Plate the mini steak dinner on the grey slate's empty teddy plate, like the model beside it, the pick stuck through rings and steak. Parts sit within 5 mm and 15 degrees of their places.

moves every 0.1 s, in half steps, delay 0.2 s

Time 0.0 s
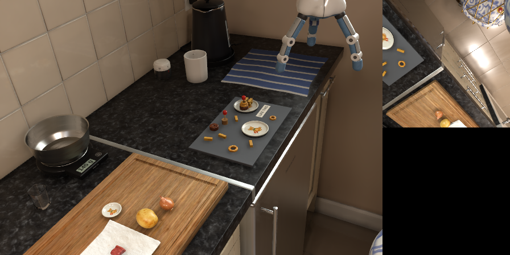C534 R554587438500600500487500401142t500418647i571541647m429541647e608535379

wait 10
B504497500
B512488500
B523477500
B532468500
B536465500
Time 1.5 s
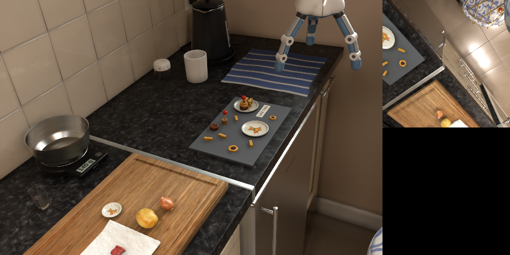C534 R552587440500600501487501401142t500418647i571541647m429541647e606535381

B534467500
B527474500
B517484500
hold
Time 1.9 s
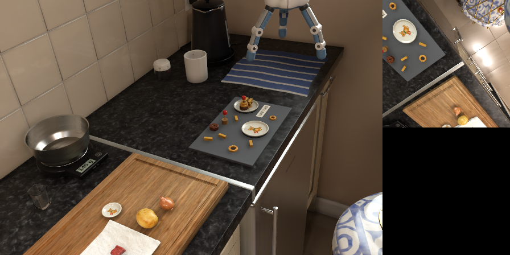C534 R540587456500600500487500401142t500418647i571541647m429541647e594535396

hold
hold
hold
hold
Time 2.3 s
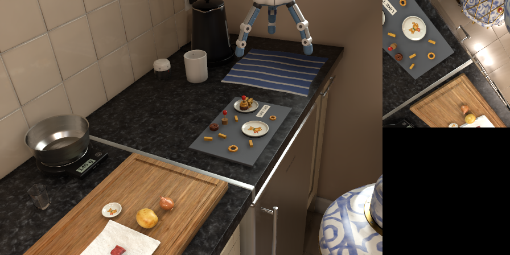C534 R536587460500600500487500401142t500418647i571541647m429541647e590535401

hold
R493512502500508500500t500502500i498499500m502499500
R481528506500516500500t500508500i493496500m507496500
R464550513500530500500t500512500i490494500m510494500
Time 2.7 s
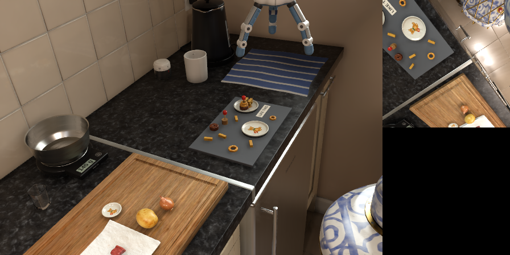C534 R536587460500600500487500401142t500418647i571541647m429541647e590535400

R452568518500542500500t500511500i491495500m509495500
R442584521500552500500t500508500i491495500m509495500
R436594523499556502500t500506500i491495500m509495500
R434600522499560502500t500505500i491495500m509495500
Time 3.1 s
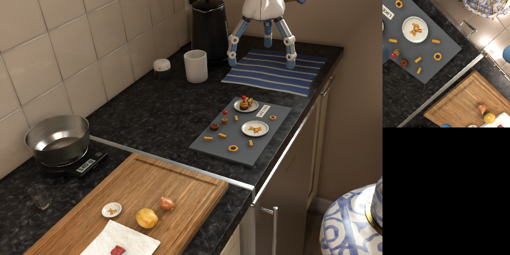C534 R530597463501600500467500406124t500430647i561535647m439535647e586535405

R433600524502560501500t500505500i491495500m509495500
R433602524502560501500t500507500i491495500m509495500
R434602522501558503500t500508500i491494500m509494500
R436602523501558503500t500508500i491494500m509494500
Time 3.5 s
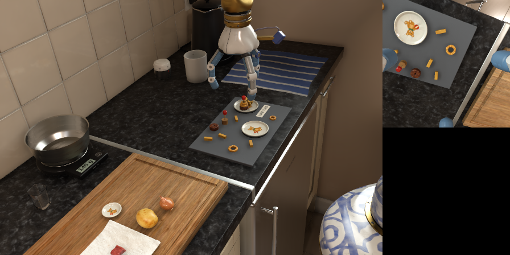C534 R516617468501600500431500428104t500437647i551529647m449529647e574539414

R437600523500556500500t500508500i490494496m510494496
R445592520499548502500t500508500i490494492m510494492
R454580516501540503500t500508499i490494488m510494488
R472556510502526501500t500509497i490494489m510494489
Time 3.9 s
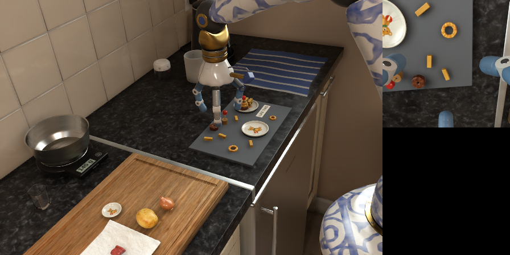C534 R502639473501600499407501462080t500447647i540523646m460522646e559547423

R485536506502514501500t500511492i490495493m510495493
R495516503t500512489i496498497m504498497
Rt500512489i497499499m503499499
Rt500510493i497499500m503499500
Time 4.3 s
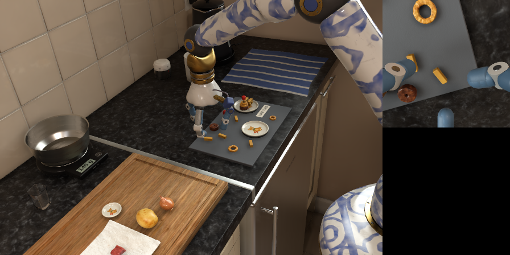C534 R495652475501600500402501482052t500458644i527515634m473515634e550554427

Rt500508497
Rt500502502i495497498m505497498
R500500500t500507498i484490490m516490490
Rt500498499i501500500m499500500
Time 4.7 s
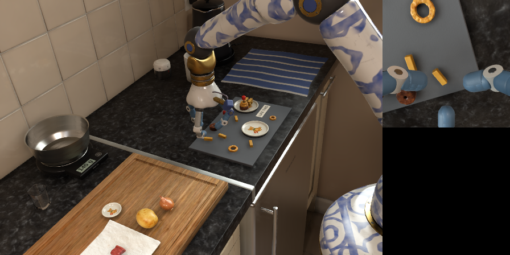C534 R495652475500600500401500483038t500472633i523514633m477513633e550554427

R500502500t500502498i503501502m497501502
R498518499t500499500i508505505m492505505
R496534501500498500500
R496538501
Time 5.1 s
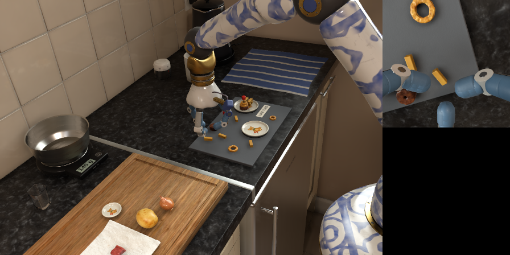C534 R495653475500600500401500483029t500474632i518510631m482510631e550554427

R498532499
R500522500
R500514500
hold
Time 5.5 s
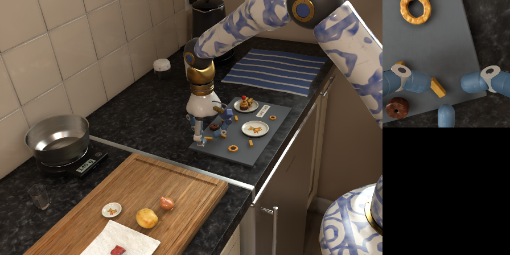C534 R495660475500600500402500482034t500475632i521513633m479513633e548557429

R500502500
R500500500
hold
Rt500504500i498498500m502498500
Rt500502500i499499499m502499499
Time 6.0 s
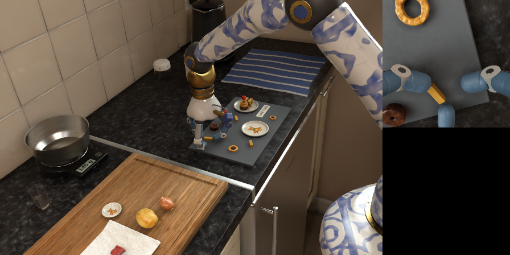C534 R495662475500600500402500482034t500475632i521513633m478513633e547558429

Rt500504499i496497498m504497498
Rt500503500i497498500m503498500
Rt500501499i498499499m502499499
Rt500502499i497499499m504498498
hold
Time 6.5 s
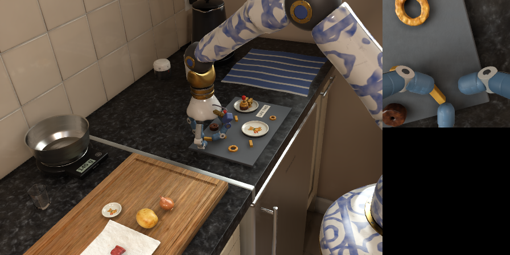C534 R495662475500600500402500482027t500478632i519510632m481511632e547558429

Rt500503499i497498499m504497498
R500498500
R500490500t500504499
R502482501i498499500m502496499
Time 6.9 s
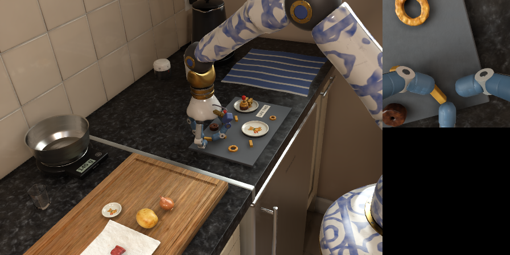C534 R495662475500600500402500482024t500478632i516509631m483511631e547558429

R518470504500502500500t500504498m503495499
R537460510500506500500
R561462518500512500500t500503498m502495498
R580470525500516500500t500502499i501501501m501496498
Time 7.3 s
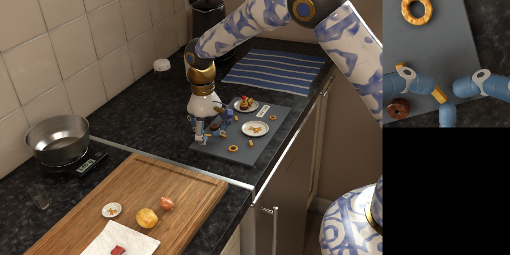C534 R496658475500600500402500482022t500479633i514508630m483511632e549556428

R592480526500518500500i502501501
R594488527500518500500t500501499m501497499
R585496524498518499500i502501501
R569500521499514497500m501498499
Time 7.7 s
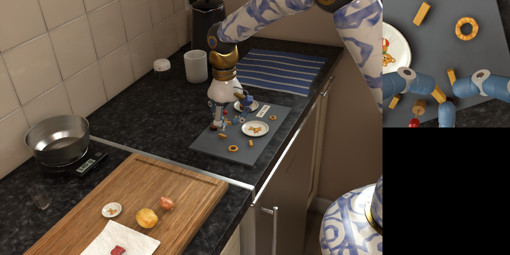C534 R511652480500600500400500493022t500479633i514508631m482511633e559549426

R550502514501510498500t500501500i502501501
R531504508501506498500i501501500
R513502504t500502499i500500499m502497498
Rt500503499i499499499m503497498
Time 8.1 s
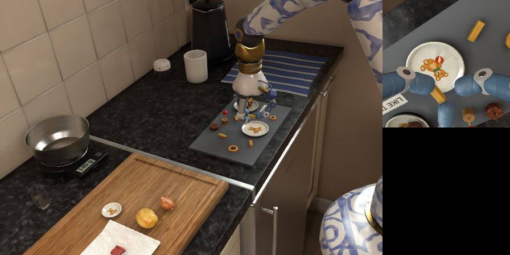C534 R527652484500600500400500503024t500479633i516509632m482511633e565546426

R500500500500500500500t500504498i498499499
Ri497499499m504496497
R500502500i498499499
R500516500500502500500
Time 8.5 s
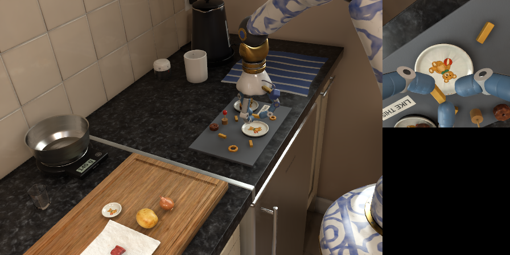C534 R528652485500600500400500505024t500479633i516509631m482511633e565546426

R500530500t500502498i501500500m502496498
R500534500500502500500t500502499i502501501
R501530498m501497499
R501522498
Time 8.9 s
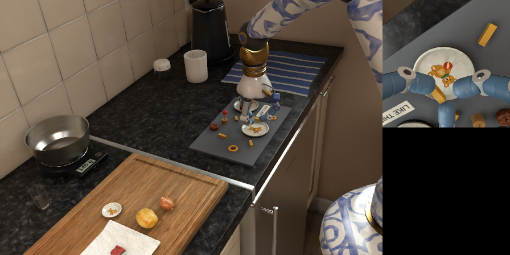C534 R528655485500600500400500505022t500479633i514508630m483511632e564547428

R500514500
R500508500
R500504500
hold
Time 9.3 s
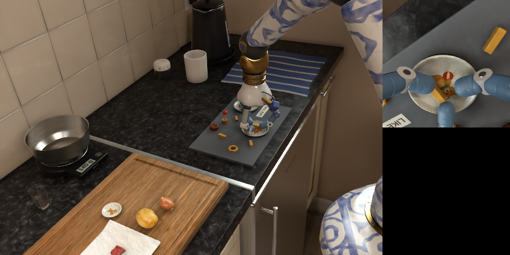C534 R528660485500600500400500506024t500479633i516509631m482511632e563548429

hold
Rt500501499m501498499
Rt500501500m501500500
Rt500499500i501501500m499501500
Rt500498500i502501500m498501500
Rt500497500i503502500m497501500
Rt500496500i505503501m496501500
hold
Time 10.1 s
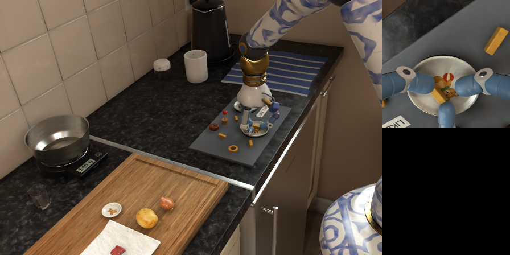C534 R528661485500600500400500506025t500478633i516510631m482511633e563549430

hold
Ri502501501
hold
hold
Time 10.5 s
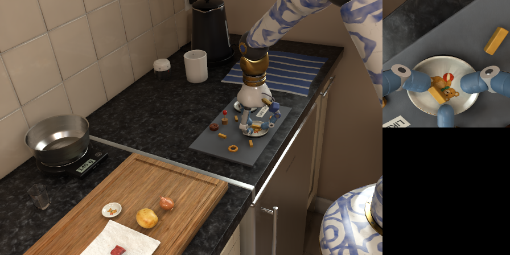C534 R528661485500600500400500506034t500474633i521512632m478512633e563549430

hold
R500488500
R498476499500504500500
R490468499500518500500
R477466499500536500500
R465474497500552500500
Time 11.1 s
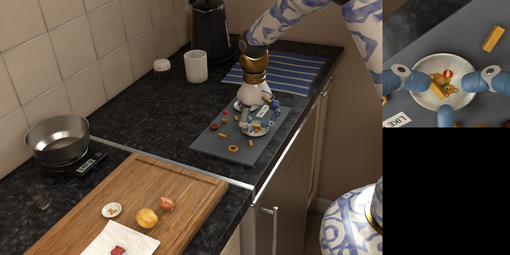C534 R528658485500600500400500507035t500474633i522513633m478512633e563548429

R460482495500562500500
R457488496500566500500
R457492496498566499500
R457496496498568499500
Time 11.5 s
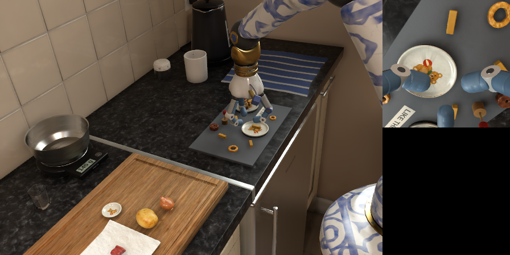C534 R522653484500600500409500540035t500474633i522513633m478512633e560548426

R459498497500566500500
R463500496500560500500
R467502498500550500500
R477504499500536500500
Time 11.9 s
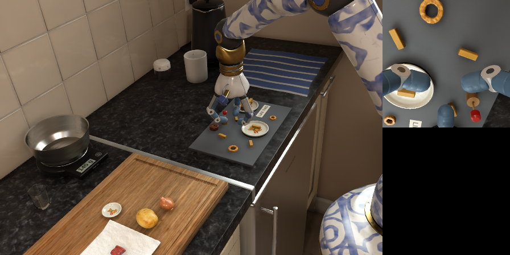C534 R513652483500600500438500579035t500474633i522513633m478512633e554551424

R488504498500522500500
R494502498
hold
R500500500502500501500
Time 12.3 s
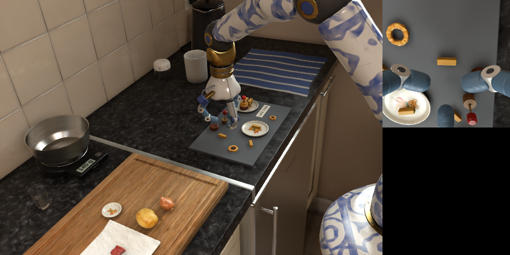C534 R508652483500600500463501593035t500474633i522513633m478512633e550553424

hold
hold
R500518500500502500500
R502536501
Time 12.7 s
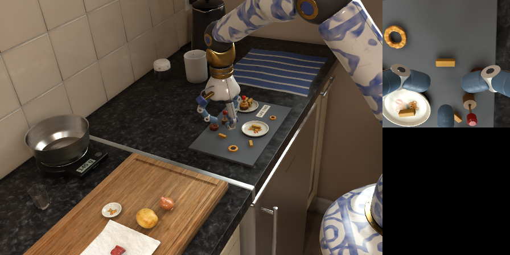C534 R508652483500600500464500593035t500474633i522513633m478512633e550553423

R502540501
R502532501
R500522500
R500516500
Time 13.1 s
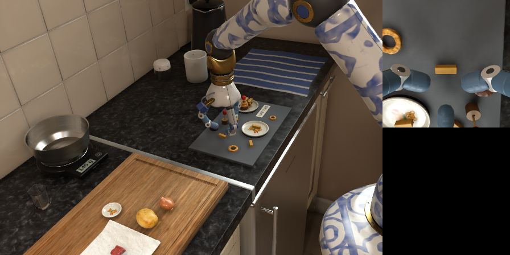C534 R508658483500600500464500593035t500474633i522513633m478512633e548555425

hold
hold
hold
hold
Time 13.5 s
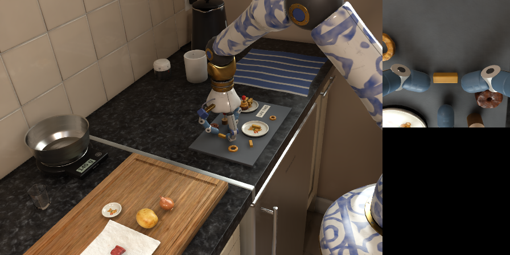C534 R508662483500600500464500593035t500474633i522513633m478512633e547556426

Rt500504500i498498500m503499500
Rt500506500i496497500m505498500
hold
Rt500502499i497499499m503499499
Rt500502498i495498497m504498497
Ri496497497
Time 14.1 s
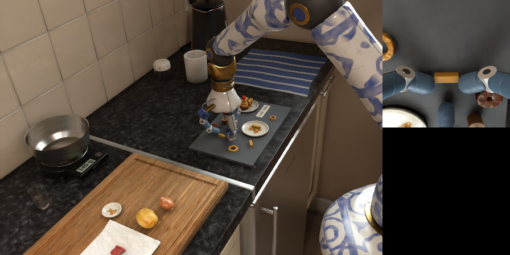C534 R508662483500600500464500593027t500479633i519511633m481511633e547556426

Rt500503498m503498498
Ri497496498
R500498500t500504499m501499500
R500490500
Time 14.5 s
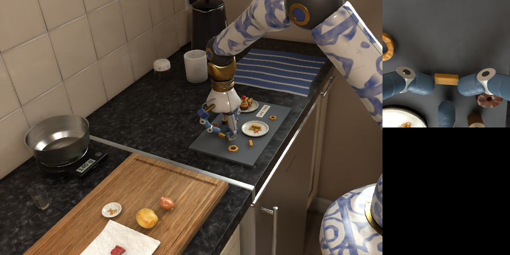C534 R508662483500600500464500593023t500479632i517511632m485509630e547556426

R504480501i497495498
R519466506500498500500
R539456515500494500500
R567460527500488500500t500502499i498496499m499500501
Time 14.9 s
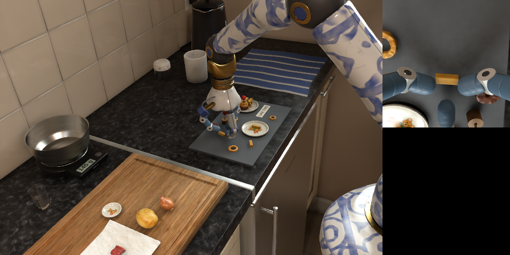C534 R508660483500600500464500593022t500480633i517511632m486508630e548555425

R585472535498486499500i499496499m498501501
R587484535498486499500t500501499i500497499
R578494530500486500500m498501501
R554500520500490500500i499498499
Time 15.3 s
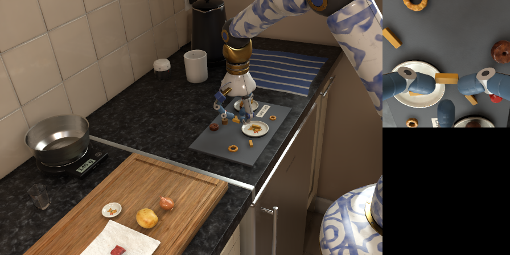C534 R521652488500600500458500591023t500479633i518511633m485508631e556550426

R532504513501494498500i498498499
R515504507t500503498i496497498m501499499
Ri496496497m502499499
Rt500504498i496496497m503499499
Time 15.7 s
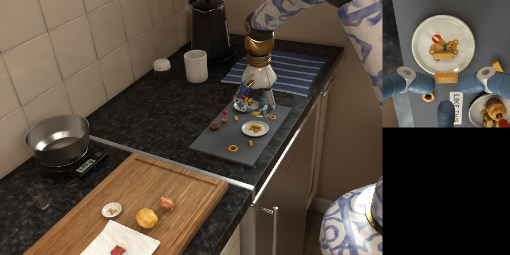C534 R533652492500600500451500587025t500479633i519511633m484509631e561548428

Ri496495497
R498502499
R501516498
R501530498i497496498m499500500
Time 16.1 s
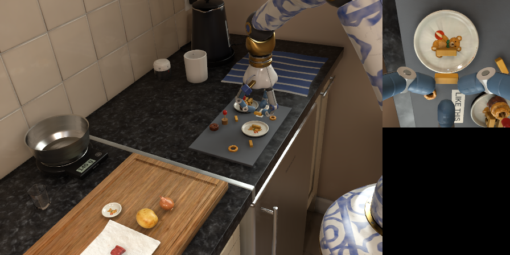C534 R534652493500600500451500587022t500479633i518511633m486508630e561548428

R500534500500498500500t500502499i498496499m498500501
R500530500i498497499m498501501
R501522498i499497499m498501501
R501514498t500501499
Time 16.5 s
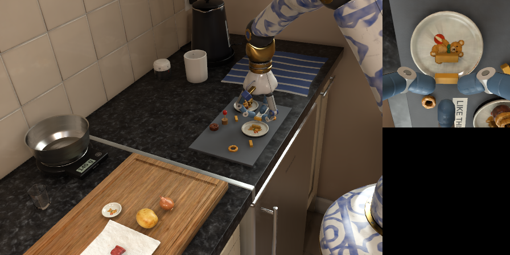C534 R534657493501600500451500587022t500479633i518511633m486508630e560550429

R500508500i499498499
Rm499501501
R500502500t500502499i497498498m500500501
Rt500503499i496497498m502499500
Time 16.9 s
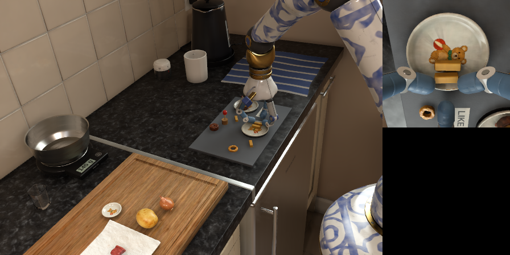C534 R534661493500600500450500587024t500479633i519510633m484509631e559551431

Ri496496497m502499498
hold
Rm501500499
Ri497496498m500500501
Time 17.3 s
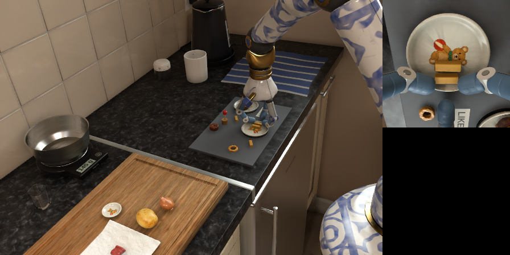C534 R534661492500600500450500587023t500479632i518511633m485509631e559551431

Rt500502499i498497498
Rt500501500i499499500m500500499
Rt500499500i501500500m500500499
Rt500498500i501501500m499501499
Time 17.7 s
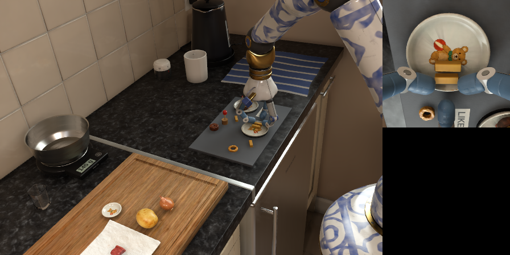C534 R534661493500600500450500587023t500479632i518511633m486508631e559551431

Rt500497500i502501500m498501500
Rt500497500i503502500m497502500
Rt500496500i503502500m496502500
Rt500496500
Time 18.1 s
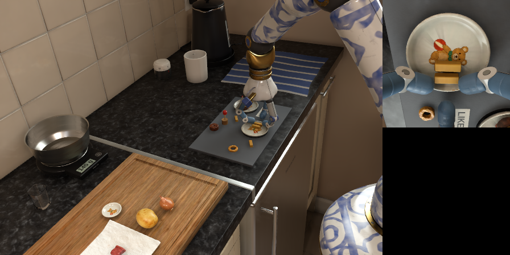C534 R534661493500600500450500587026t500478632i519512633m485509630e558551431

hold
Rt500498501
hold
Rt500500501
hold
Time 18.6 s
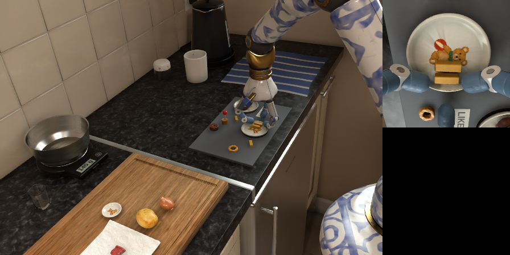C534 R534661493500600500450500587033t500474632i522513633m481511630e558551431

hold
R500488500
R499476497499504502500
R495466484499518502500t500501500m499501501
R492464468500536500500m498501502
R486470453501552498500m497501502
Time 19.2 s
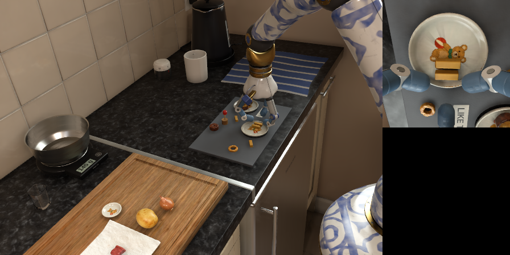C534 R534658492500600500451500587033t500474633i522513633m481511630e559550430

R485482442501562498500
R484490440498568499500
R484494440498568499500m499501501
R486496447498560499500
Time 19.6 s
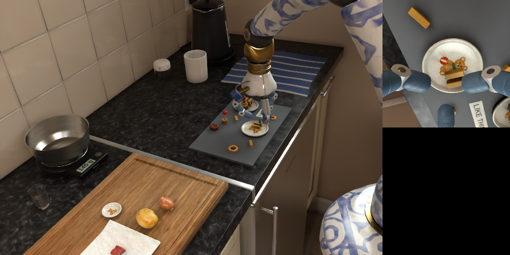C534 R531652483500600501484499599034t500475633i522513633m479512632e561546421

R488500454500550500500
R492504468500536500500
R496504480500524500500
R496502492
